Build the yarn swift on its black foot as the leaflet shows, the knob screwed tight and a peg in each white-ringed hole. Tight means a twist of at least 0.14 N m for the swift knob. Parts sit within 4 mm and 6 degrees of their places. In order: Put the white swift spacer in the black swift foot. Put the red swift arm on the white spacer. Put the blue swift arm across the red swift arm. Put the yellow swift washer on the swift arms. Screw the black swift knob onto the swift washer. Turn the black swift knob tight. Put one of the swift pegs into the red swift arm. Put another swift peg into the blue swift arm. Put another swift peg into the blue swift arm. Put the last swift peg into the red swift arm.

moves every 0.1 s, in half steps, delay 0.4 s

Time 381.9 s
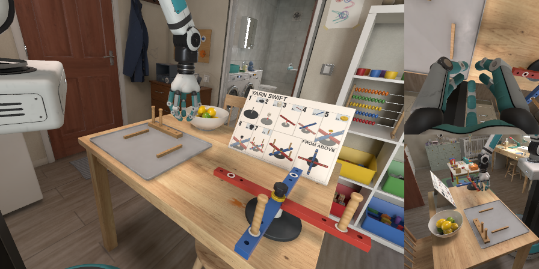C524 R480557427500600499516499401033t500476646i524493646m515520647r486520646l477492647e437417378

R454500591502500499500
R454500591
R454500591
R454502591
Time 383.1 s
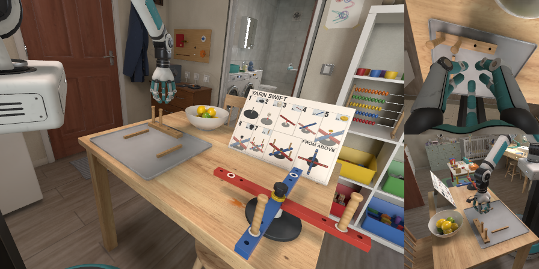C524 R450560490501600499516499401033t500476646i524493646m515520647r486520646l477492647e425443409

hold
hold
R499498498
R501510497
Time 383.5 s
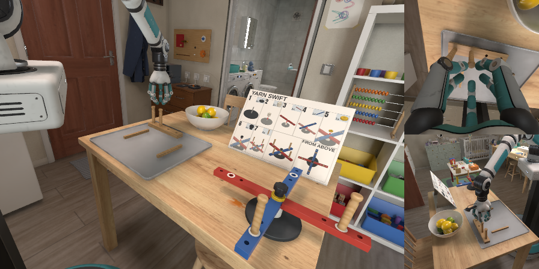C524 R446565497501600499516499401033t500476646i524493646m515520647r486520646l477492647e424449413

R501532497
R502552499501500502500
R501566497
R501560497
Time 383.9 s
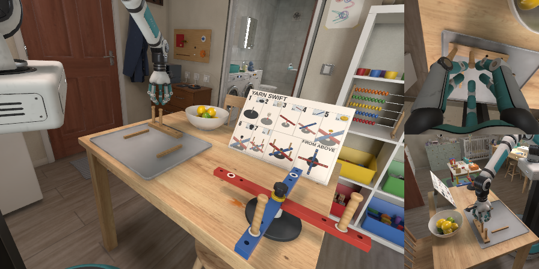C524 R446565497501600500516500401033t500476646i524493646m515520647r486520646l477492647e424449413

R498544496502500499500
R498524496
hold
hold
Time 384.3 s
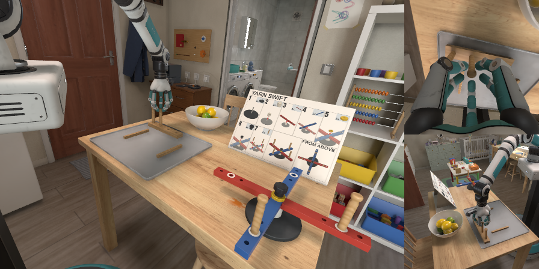C524 R447578497500600499516499401033t500476646i524493646m515520647r486520646l477492647e425458416

hold
hold
hold
hold
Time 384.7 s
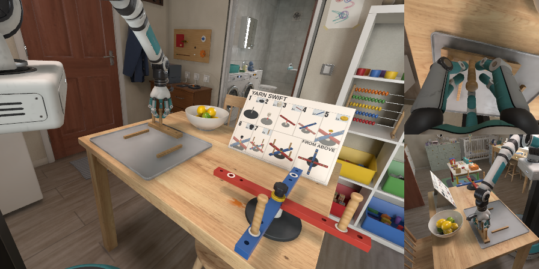C524 R447582497500600500516500401033t500476646i524493646m515520647r486520646l477492647e425460417

R500496496
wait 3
Rt500502500i497501500m497497500r502498500l504501500
Rt500504500i496501500m497496500r502496500l505502500
Ri495501500m497495500r502496500l505502500
Rt500504500i495501500m497495499r503496500l505502499
Rt500504501i495502500m496495500r503496500l505502500
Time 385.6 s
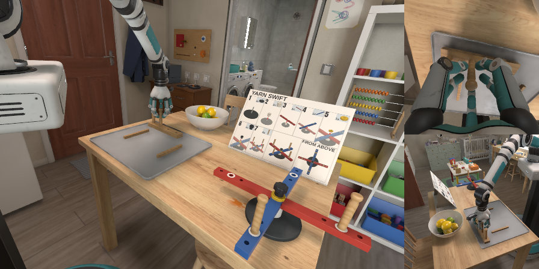C524 R447582497500600500516500401032t500476646i523493647m514519647r486520646l477492647e425459417

Rt500504501i495502500m496496500r503496500l505502500
Rt500505500i495502500m497496500r503496500l505502500
Rt500506500i495502500m496495500r503496500l506502500
Rt500506500i499500500m499499499r503496500l501500499
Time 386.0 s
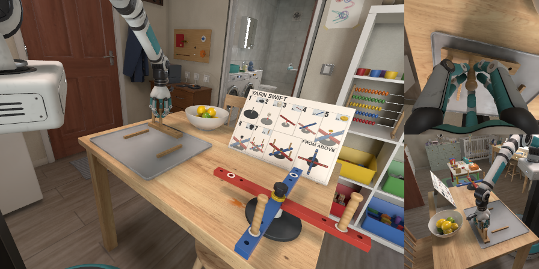C524 R447582497500600500516500401020t500481646i518494647m510514647r489515647l483495647e425459417

Rt500504498i495502497m496494496r503496497l506502496
Rt500509493i486504491m491487490r508489491l515505490
Rt500514490i479507486m486480485r512483486l522507486
Rt500516489i477507484m485479483r513482485l523507484
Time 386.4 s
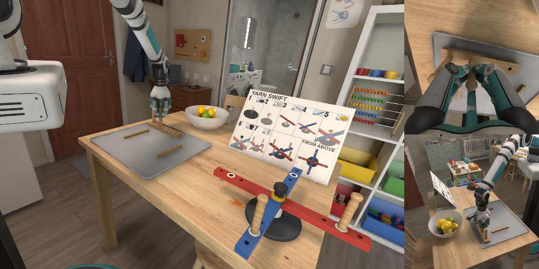C524 R447582497500600500516500401014t500485648i515496648m508512649r491512648l486496648e425459417

Rt500515491i478507485m485480484l523507485
hold
Rr512483486
hold
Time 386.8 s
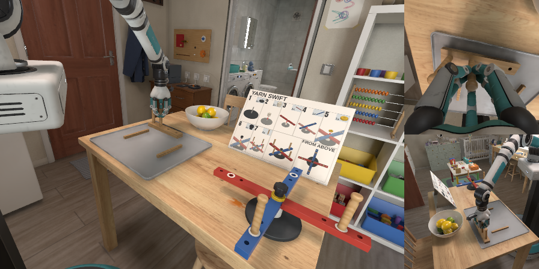C524 R447582497500600500516500401011t500486646i513496646m508511647r492511646l487496646e425459417

R498488496
R498472496
R502446495
R506422490
R527422473
R554448448
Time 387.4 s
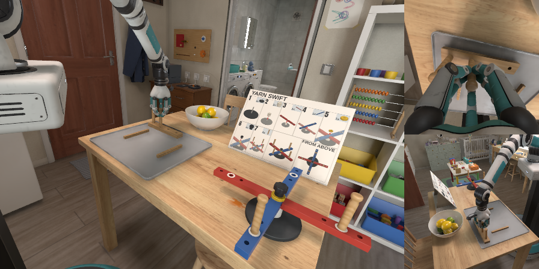C524 R447581497500600500516500401011t500486646i513496646m508511647r492511646l487496646e425459416

R575472431
R581486425
R581492425
R578492425
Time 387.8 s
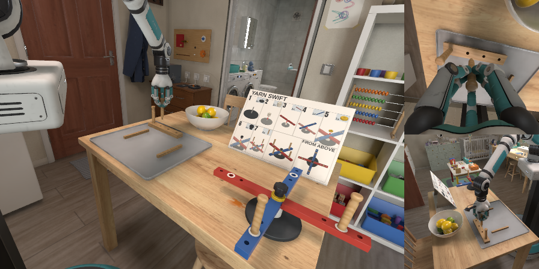C524 R453566491500600501516501401011t500486646i513496646m508511647r492511646l487496646e427445410

R580492424
R580492424
R580492424
R581492425
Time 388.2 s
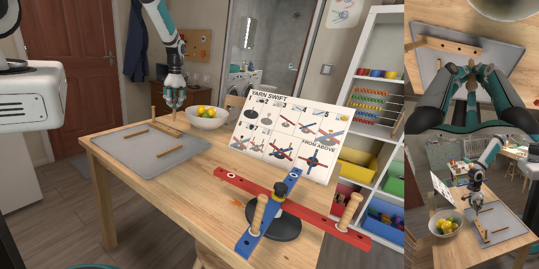C524 R469564477500600501516501401011t500486646i513496646m508511647r492511646l487496646e434440404

R580492424
R580492424
R580492424
R581492425
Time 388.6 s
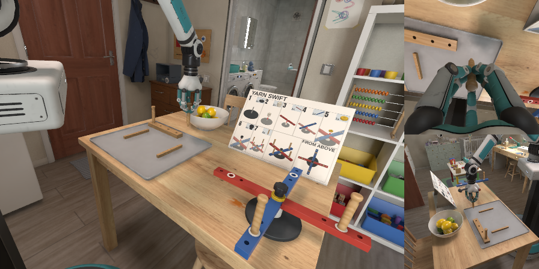C524 R487562461500600501516501401011t500486646i513496646m508511647r492511646l487496646e442435395

R581492425
R580492424
R578492425
R578494425
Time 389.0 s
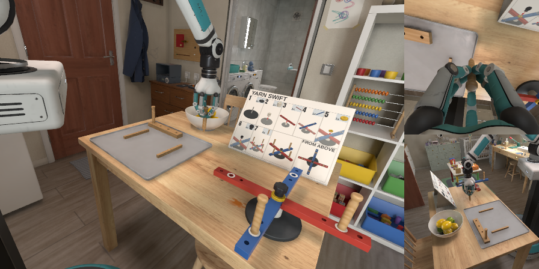C524 R507561442500600501516501401011t500486646i513496646m508511647r492511646l487496646e453433385

R581494425t500515491r512483487l522508486
R581492425
R581492425
R580492424
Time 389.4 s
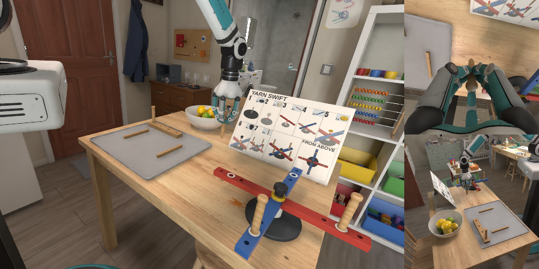C524 R526560426500600500516501401011t500486646i513496646m508511647r492511646l487496646e461435378

R580492424
R580492424
R581492425
R579492426
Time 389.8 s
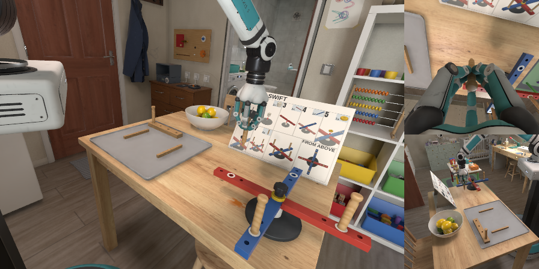C524 R544559410500600500516500401011t500486646i513496646m508511647r492511646l487496647e469439370

R577498427
R576504428
R559514443
R535524467
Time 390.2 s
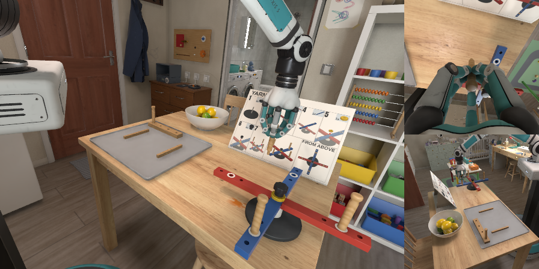C524 R562557394500600500516500401011t500486646i513496646m508511647r492511646l487496647e478446362

R513520487
R502508495
hold
hold
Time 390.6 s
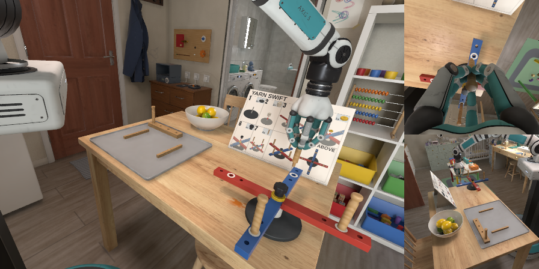C524 R575561382499600500516501401011t500486646i513496646m508511647r492511646l487496647e485458357

hold
hold
hold
R498498501
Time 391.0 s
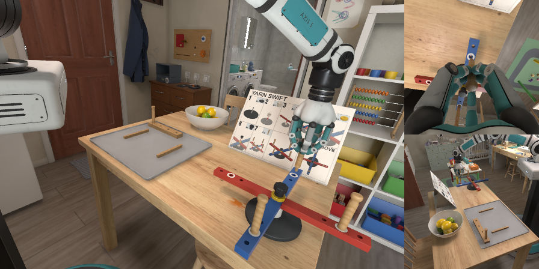C524 R576562381500600500516500401011t500486646i513496646m508511647r492511646l487496647e485459357

hold
R498498501
hold
R497498499
R497500499i479508486l522507485
R497506499
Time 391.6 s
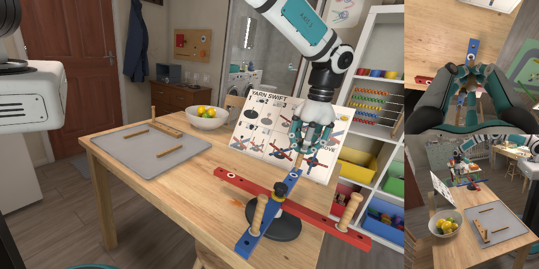C524 R576562382500600500516500401011t500486646i513496646m508511647r492511646l487496647e485459357

R495512498
R495514498
R497514499
R497512499
R497510499
hold
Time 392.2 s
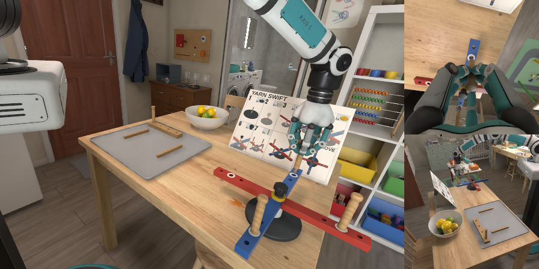C524 R575564382500600500516500401011t500486646i513496646m508511647r492511646l487496647e485460357

hold
R499498498
hold
hold
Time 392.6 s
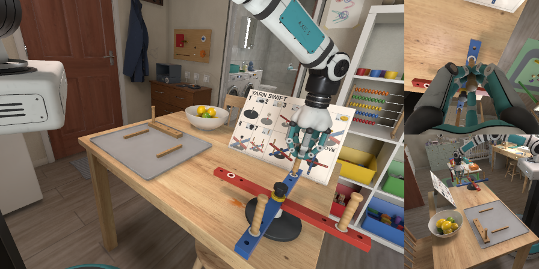C524 R575567382500600500516500401011t500486646i513496646m508511647r492511646l487496647e486461357

R497504499
R497510499
R497514499
R499512498
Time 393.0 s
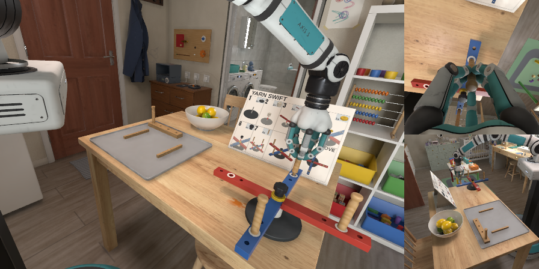C524 R575567382500600500516500401011t500486646i513496646m508511647r492511646l487496647e486461357

hold
hold
hold
R497498499
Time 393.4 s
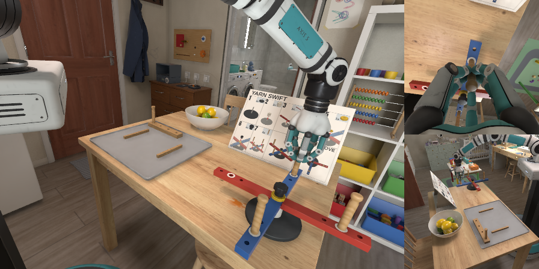C524 R575570382500600500516500401011t500486646i513496646m508511647r492511646l487496647e486463358

Rt500508496i489504494m492489493r506491494l512504494
Rt500499500i499500500m500499500r500499500l501500500
Ri501500500m500501500r500501500l499500500
hold
Rt500500499i500500499m500500499r500500499l500500499
Rt500499499i501500499m500500499r499500499l499500499
Rt500495499i505498499m503504499r497504499l495498499
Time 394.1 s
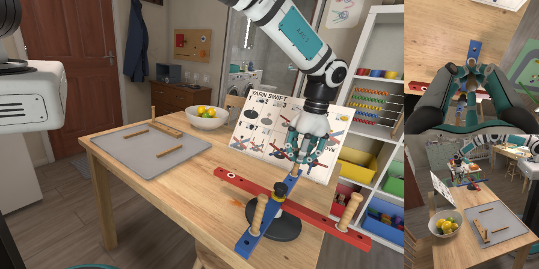C524 R575570382500600500516500401014t500485647i514495647m509512648r491512647l486496648e486463358

Rt500491500i509497500m506509499r494508500l490497499
Rt500493501m506508500r495507501l492497500
Ri504498501m503504501r497504501
Rl499499501
hold
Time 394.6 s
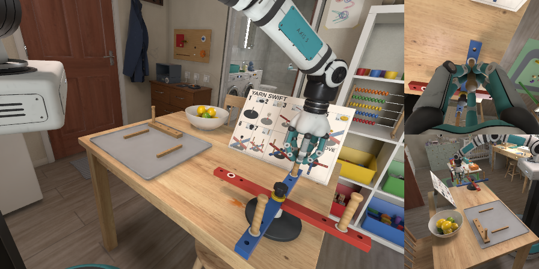C524 R575570382500600500516500401020t500481646i517495646m510514646r490514645l483495646e486463358

R497484499
R497456499m500500499
R491432505
R480420514
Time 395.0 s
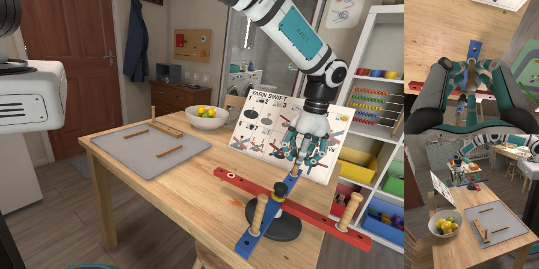C524 R575570382500600500516500401033t500476647i523492647m514520647r486520646l476492647e486463358

R460434536
R435466558
R421492569
R417500571
